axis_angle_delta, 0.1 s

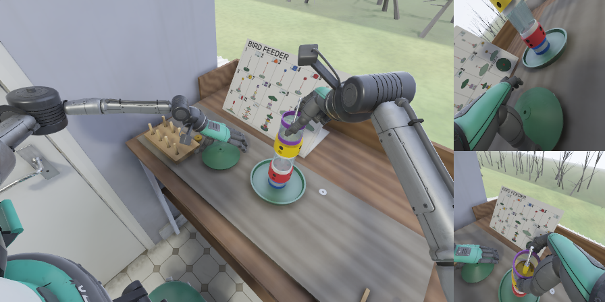R 587 -7 1208, -12 44 -89, 97 25 -1, 51, tips 15 10 124, 24 76 125, 6 76 125, -10 43 56, -22 42 51. L 543 204 973, 5 2 -100, -71 71 -2, 96, tips 15 36 106, 21 -129 107, 4 -131 108, -13 -130 104, -31 -125 83. Base. Camera 200 -159 1538, 48 47 -74, 69 -73 -1

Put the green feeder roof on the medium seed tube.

right position: 0.2 0.0 0.0; rotation: 0.00 0.03 1.00 0.5; gripper: 3.6; thumb: 0.2 2.4 -0.3; index: -0.1 -1.2 -0.2; middle: -0.1 -1.1 -0.3; ring: 0.0 0.0 0.0; little: 0.1 -0.1 0.0
left position: 0.0 0.0 0.0; thumb: 0.1 0.0 0.1; index: 0.0 0.0 0.0; middle: 0.0 0.0 0.0; ring: 0.0 0.0 0.0; little: 0.0 0.0 0.0
base: 0.0 0.0 0.0
